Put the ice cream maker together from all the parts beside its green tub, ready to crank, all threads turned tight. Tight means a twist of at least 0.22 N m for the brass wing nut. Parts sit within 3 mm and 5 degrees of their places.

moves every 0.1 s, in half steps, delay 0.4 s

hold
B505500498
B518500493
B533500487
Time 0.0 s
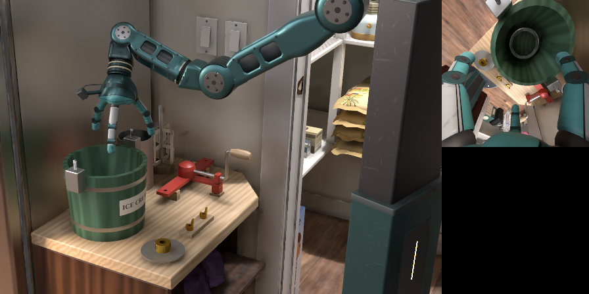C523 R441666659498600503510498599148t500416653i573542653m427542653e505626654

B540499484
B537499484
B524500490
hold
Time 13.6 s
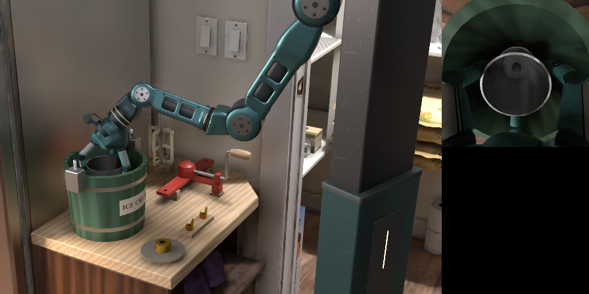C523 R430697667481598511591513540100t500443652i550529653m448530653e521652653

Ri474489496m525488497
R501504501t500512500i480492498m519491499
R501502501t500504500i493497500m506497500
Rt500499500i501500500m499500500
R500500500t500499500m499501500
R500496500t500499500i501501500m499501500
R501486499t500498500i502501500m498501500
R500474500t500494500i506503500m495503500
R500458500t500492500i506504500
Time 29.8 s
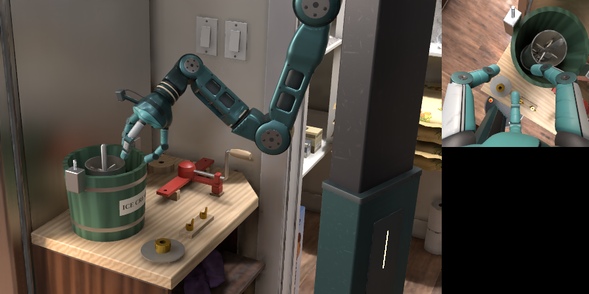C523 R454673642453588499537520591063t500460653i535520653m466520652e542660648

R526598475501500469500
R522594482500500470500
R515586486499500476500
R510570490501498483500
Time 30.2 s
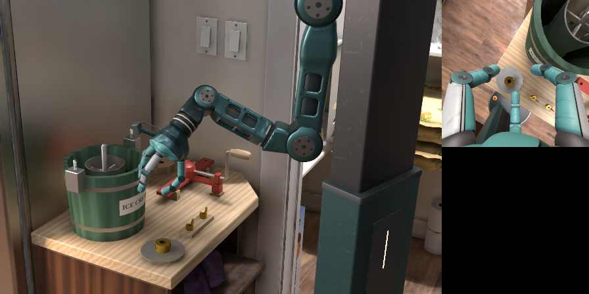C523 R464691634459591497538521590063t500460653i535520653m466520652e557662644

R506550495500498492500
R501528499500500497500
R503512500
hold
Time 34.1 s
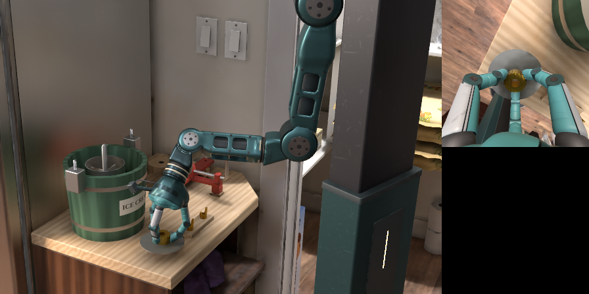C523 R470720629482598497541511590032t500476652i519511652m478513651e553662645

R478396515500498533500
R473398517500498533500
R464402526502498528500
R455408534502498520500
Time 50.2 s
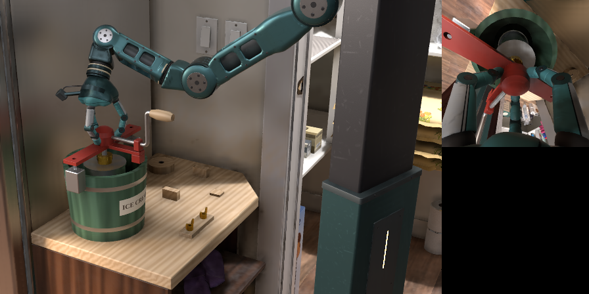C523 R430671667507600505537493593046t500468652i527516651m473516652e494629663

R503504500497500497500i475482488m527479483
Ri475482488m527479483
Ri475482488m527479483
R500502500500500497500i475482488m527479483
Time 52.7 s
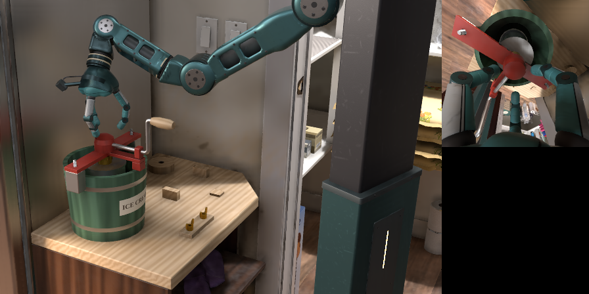C523 R430664667507600504537493593064t500460652i535520652m465520653e493627664

hold
R500500500
hold
R500498503t500503500i497499500m503498500
R497488517501502507500t500505500i496498500m504497500
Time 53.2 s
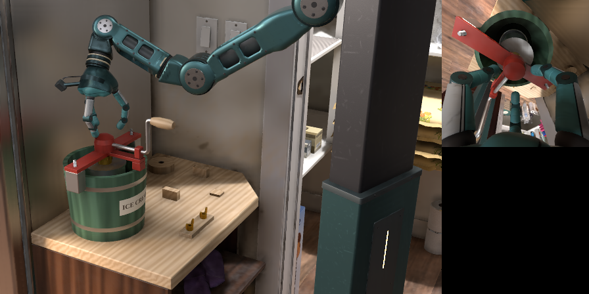C523 R430664667507600504537493593064t500460652i535520652m465520653e492627664

R490480534501506516500m504497500
R488480552499508523500t500504500i496498500m504497500
R486482567499510528500t500504500i496498500m504498500
R487488577500512533500t500501500i499499500m502499500
R490496583500514535500t500507498i491495497m509495497
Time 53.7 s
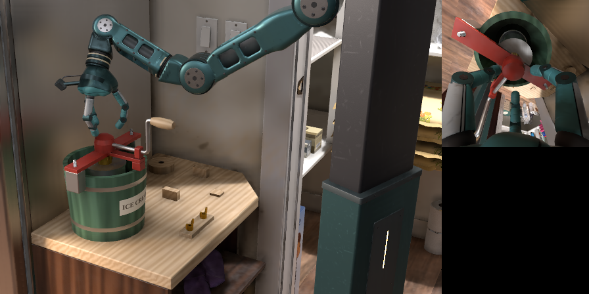C523 R429663668505600505537494593059t500463652i533519652m467519653e493627664

R496502586499514537500t500501500i498499500m501499500
R507508587497514535500t500504499i495497499m506497498
R524520587497514532500t500498501i503502501m497502501
R544532585499514528500i502501501
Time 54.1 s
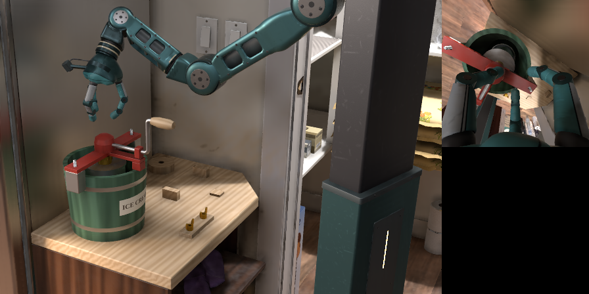C523 R426659682486599505545502590049t500467652i529517652m472516652e498630671

R564544572501514521500
R579552552502512511500
R587558534501510504500
R588558524501510499500
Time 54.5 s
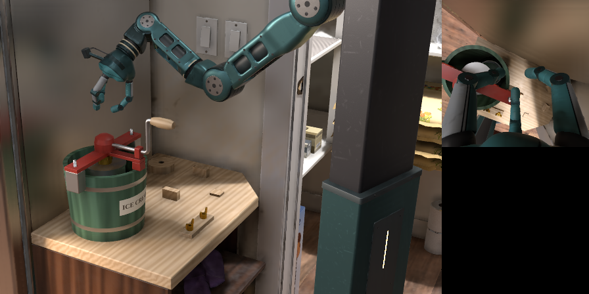C523 R427661701461592506551516584040t500470651i525514651m476514651e509637678

R590560517502510496500
R589564510500512494500
R589566502497514494500
R587566493497516494500
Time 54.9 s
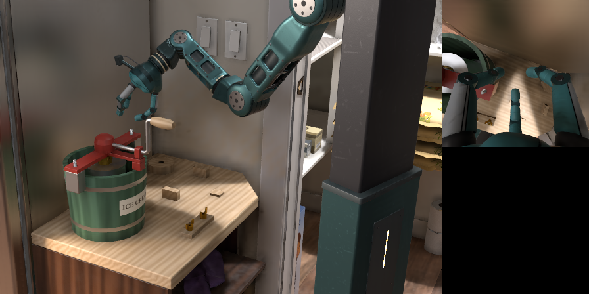C523 R443671713452587511557521579046t500469652i527515652m473516652e525647677

R582566473495516491500
R572562454491516487500
R564556437489516483500
R556552426488514478500
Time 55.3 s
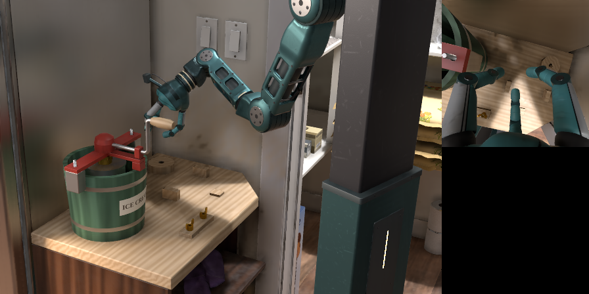C523 R462685715456589515564520574046t500469652i527515652m473516652e539655670

R548546417488510476500
R544544412487510474500
R541542409485508473500
R537544411485508473500
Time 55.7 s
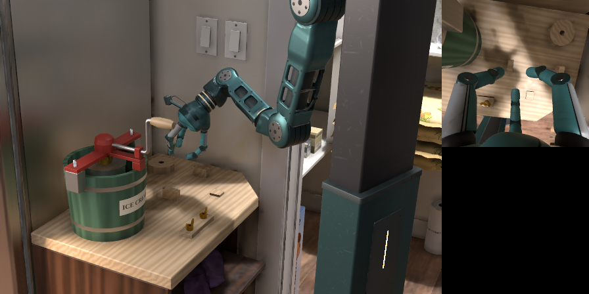C523 R479699706466593514574518564046t500469652i527515652m473516652e550660657

R531546419488506476500
R525544433492504480500
R519540455493502487500
R509532478496502493500
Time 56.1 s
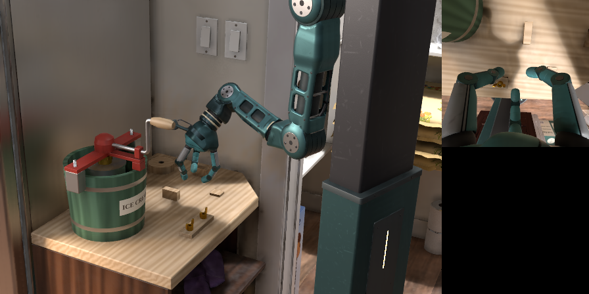C523 R489709687485599506582509557046t500469652i527515652m473516652e557662646

R503516492
hold
R500500500
hold
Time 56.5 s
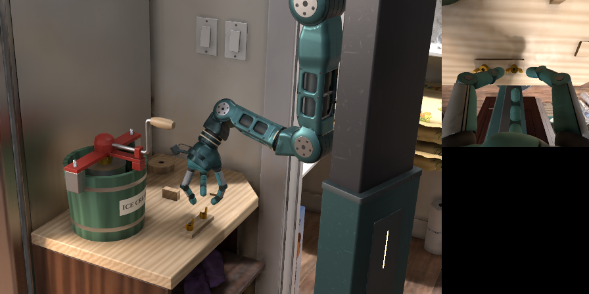C523 R495718673500600500584500554046t500469652i527515652m473516652e562662642

hold
R499504501
R496520504500502500500t500504500i496498500m503498500
R496536507500504503500
R497542506t500504500i496498500m503498500
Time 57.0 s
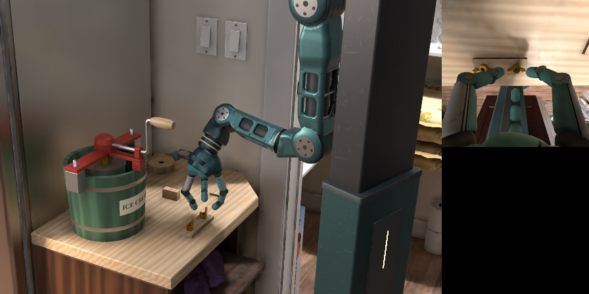C523 R496720672501600499585499553046t500469652i527515652m473516652e563662641

R499536501t500504500i496498500m503498500
R500520500t500504500i496498500m503498500
R500506500t500504500i496498500m503498500
Rt500504500i496498500m503498500
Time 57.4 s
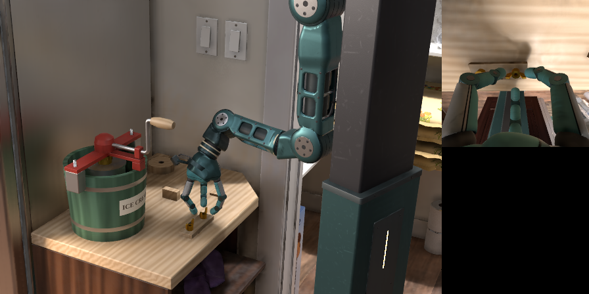C523 R495726672500600499585500552039t500472652i524514652m475514652e562662642

Rt500504500i496498500m503498500
Rt500504500i496498500m503498500
Rt500504500i496498500m503498500
Rt500504500i496498500m499500500
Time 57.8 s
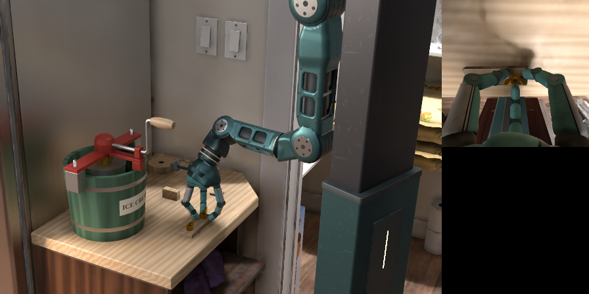C523 R495729673500600500585501552031t500477652i520512652m479512652e562662642

Rt500504500i496498500
Rt500504500i496498500
Rt500504500i496498500
Rt500500499i499500500
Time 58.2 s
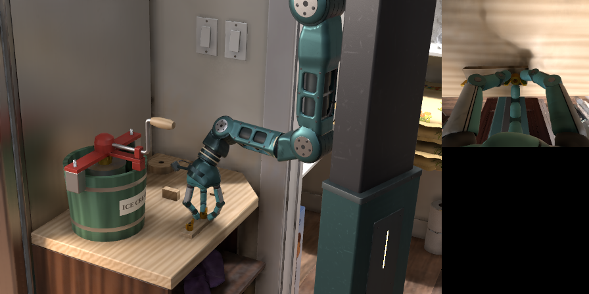C523 R495729673500600500585500552022t500482652i516509652m481511652e562662642

Rt500504498i495497497m506497498
Rt500508496i490494494m511494495
Rt500510495i487493492m513492493
Ri488493493m510494495
Rm509495496
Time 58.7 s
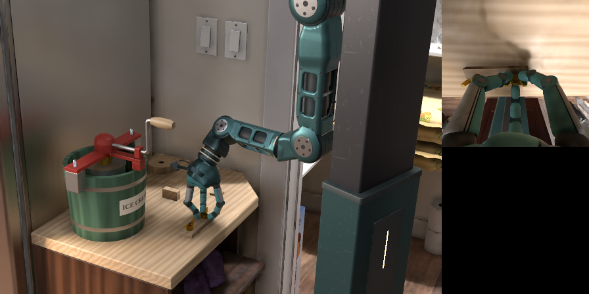C523 R495729673499600500585501552019t500485653i513508653m480512652e562662642

hold
hold
R500484500
R500464500
